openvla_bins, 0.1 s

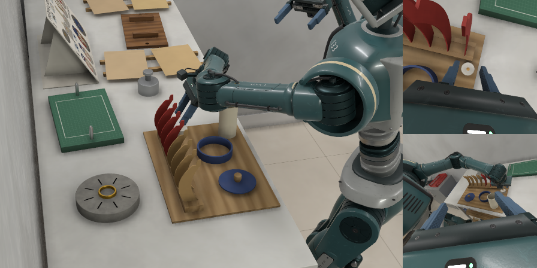R 274 -331 1904, -60 68 -41, -72 -25 65, 110. L -60 -56 1975, -50 78 37, -28 -55 79, 48. Base. Camera 1161, 3 -82 -57

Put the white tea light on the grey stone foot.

128 128 128 128 128 128 255 128 131 130 128 128 128 110 128 128 128
